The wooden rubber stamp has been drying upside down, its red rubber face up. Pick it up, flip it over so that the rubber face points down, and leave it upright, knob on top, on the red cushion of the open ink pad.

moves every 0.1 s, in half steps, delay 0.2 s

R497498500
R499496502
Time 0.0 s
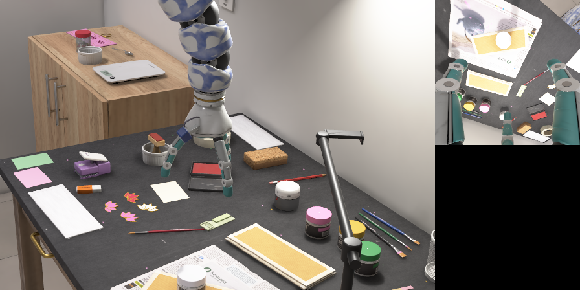C524 R506659576500600500448500585142t500418647i571541647m429541647e458542580

R501496506
R503496513501502498500
R506496521
R510496532504504498500
R515496541504504498500
R521496551507504498500
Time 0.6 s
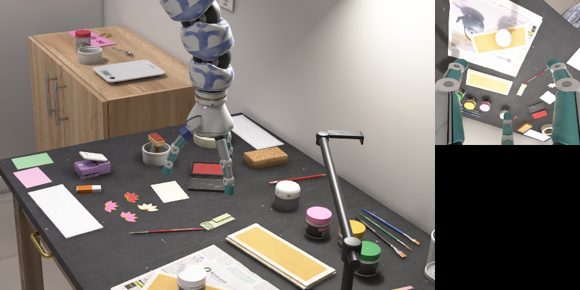C524 R508659578500600501449499586142t500418647i571541647m429541647e459542582

R523494560507506498500e511514515
R527494571508508496500
R528492580510510498500
R530492587511510496500
R532490593513510497500e518520525
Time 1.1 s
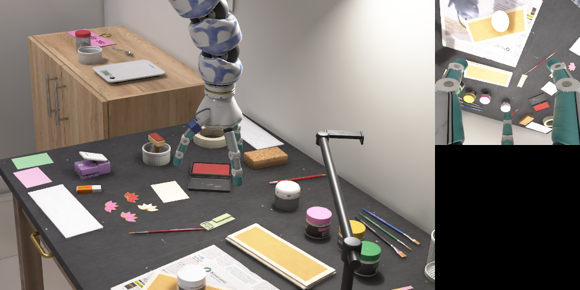C524 R513658590502600505453496588142t500418647i571541647m429541647e461544586

R533490602513512497500e517524530
R533488608514514499500e514524530
R534486616515514497500e516524537
R533484620517516498500e518526538
R529484625518518500500e518526541
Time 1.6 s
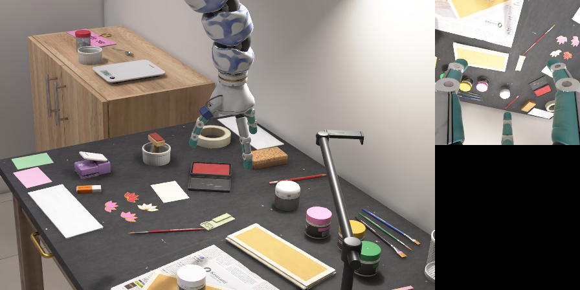C524 R520657611503599514460489591142t500418647i571541647m429541647e464547593

R530482628517520501500e516528544
R527480631517520501500e515528548
R524480631519520502500e516534547
R519482632519522505500e513538550
R517480630519524505500
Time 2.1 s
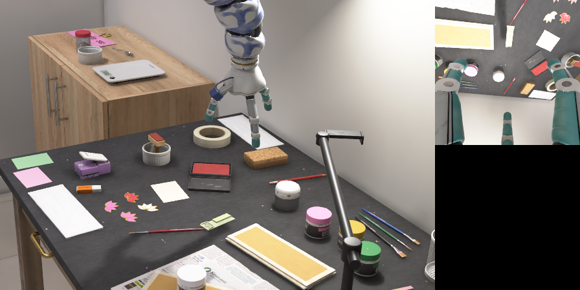C524 R527654637505597524473478594142t500418647i571541647m429541647e467551603

R515480634518526507500
R510480633519526508500
R504482630518526510500
R501484625518528512500
R498484622518528512500
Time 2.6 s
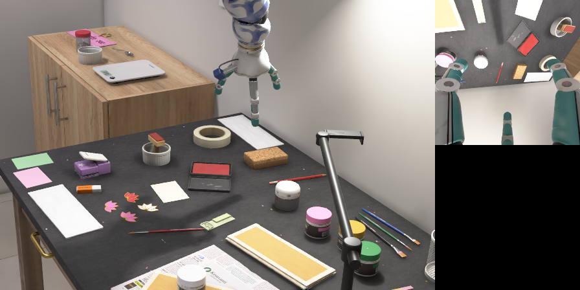C524 R530650663504594535491466593142t500418647i571541647m429541647e470556615

R495486617517530514500
R491490609516530515500
R489494599514532517500
R489496586512534517500e471608551
R490498569512534517500e465620543
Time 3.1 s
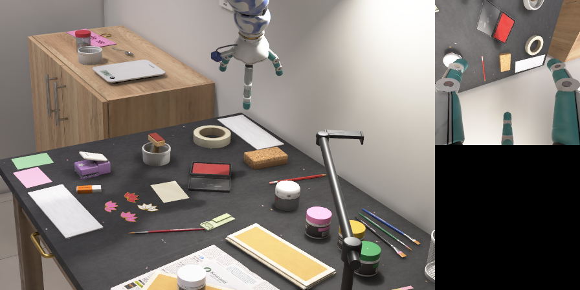C524 R529648686503590544514456589142t500418647i571541647m429541647e472559627

R491502555509538518500e457626543
R492508545508546522500e458622545
R491516536508552525500e460612545
R488518527507554526500e463594542
R487520515507550524500e471576533
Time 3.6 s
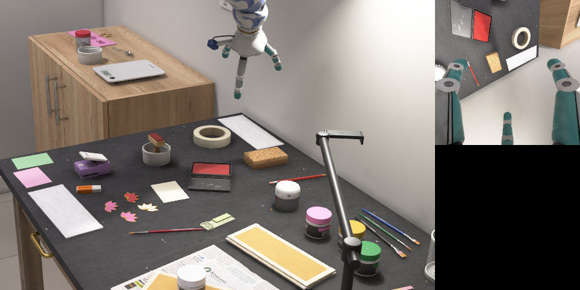C524 R528648698503587548536454581142t500418647i571541647m429541647e467574634

R490516510505542519500e476556527
R486518507504540521500e477550525
R485520503502538520500e477546525
R484524500502540520500e477546522
R483524496500538518500e476540519
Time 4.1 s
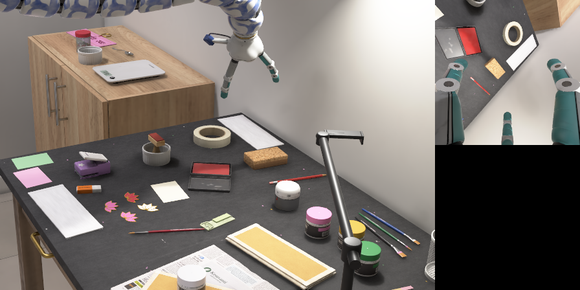C524 R526652700504586550566460564142t500418647i571541647m429541647e461586641

R479526494501536521500e476540517
R478526492499536520500
R479526488500534518500
R480526484499534517500
R480526481499532517500
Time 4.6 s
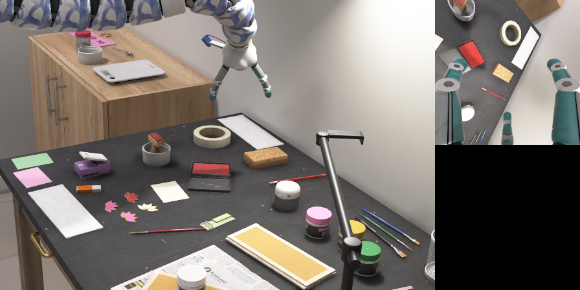C524 R523657699505587549585470544142t500418647i571541647m429541647e456595645

R479526478499532517500
R479526478497530516500
R481522476497528513500
R481522479497526513500
R480522481497524513500
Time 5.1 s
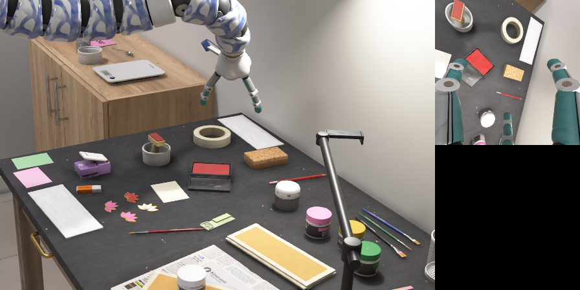C524 R520662694505588548595481525142t500418647i571541647m429541647e451601647

R481518482498522512500
R483514483498518509500
R486512486498516509500
R486510489499512507500
R486508491498510506500
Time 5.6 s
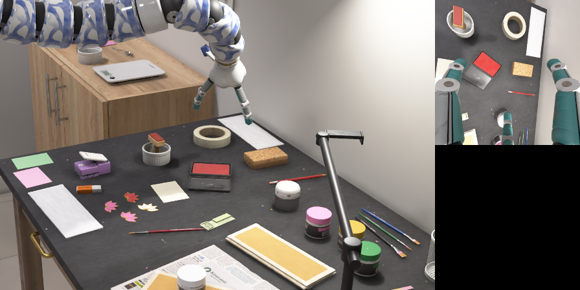C524 R517667690506589546599488510142t500418647i571541647m429541647e447605648

R489506494499508504500
R491504498
hold
R496500499
hold
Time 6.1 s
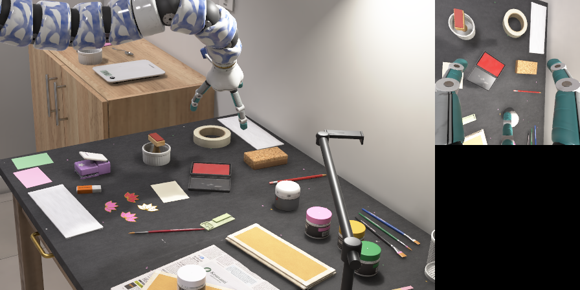C524 R515668689505589545600492505142t500418647i571541647m429541647e446606649

hold
hold
hold
R494496501
R493496502
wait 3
R478506511494496501500t500503500i497498500m503498500
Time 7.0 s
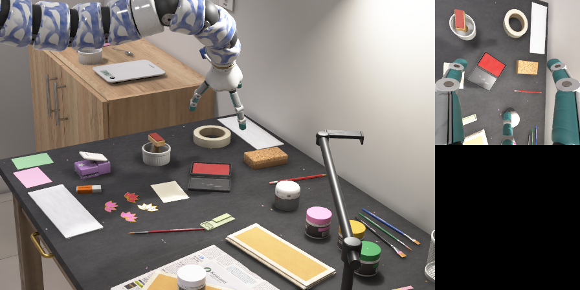C524 R514668689505589545600492505142t500418647i571541647m429541647e445606649

R457518521490492502500t500512500i490494500m510494500
R430530538482486503500i490494500m510494500
R411538549476482504500t500510499i491495499m509495499
R390546562469476506500t500506500i491495500m509495500
R372554571467472509500t500505500i490494500m510495500
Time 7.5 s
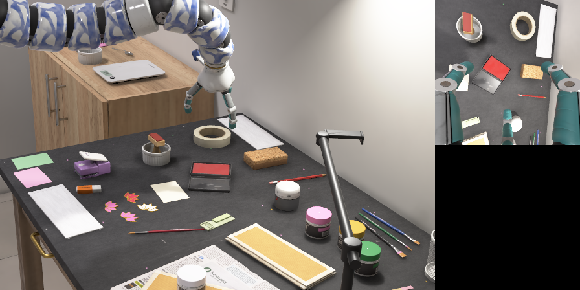C524 R506672693502592538599494511122t500431647i560534647m440534647e439609658

R365556576463468511500t500505500i490494500m510494500
R365554576459464513500t500507500i490494500m510494500
R375552571458460517500t500508500i490494500m510494500
R388550564456458519500t500508500i496498500m504498500
R415546550462462518500t500508500i496498500m504498500e524442543
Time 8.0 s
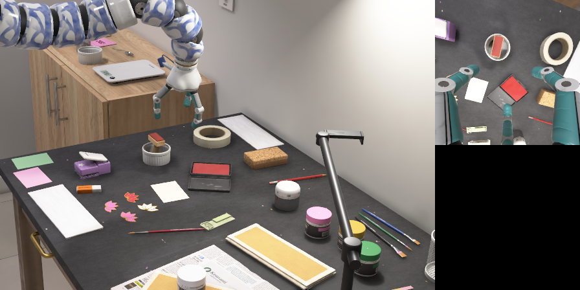C524 R480684707489598514594506533092t500441647i545526647m455526647e425613679

R441540531469468516500t500509500e550434512
R462532518473472514500t500499500i496498500m504497500e570430493
R473522511477474512500t500508499i485492497m515491497
R479514504t500503500i497498500m503498500
Rt500512499i492495499m508495499
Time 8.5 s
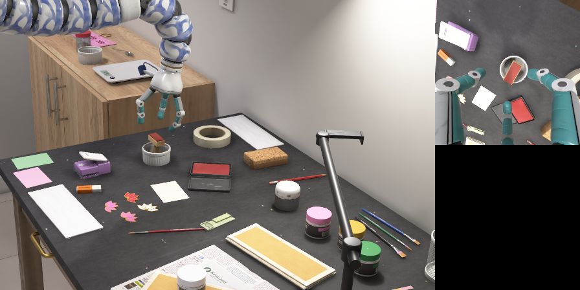C524 R470691713479597493586522546080t500448647i540523647m460523647e427609686

R491502495t500500501i508504501m492505501
Rt500498500
R497496500
Ri503502500
R497500500
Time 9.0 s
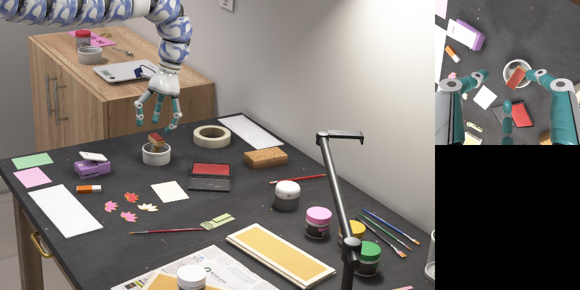C524 R467693713476596485582528550075t500454647i539522647m461523647e434604685

R493516502e513498490
R490536502e523500485
R487546500e523506485
R487546497e513514490
R487538497e502518494
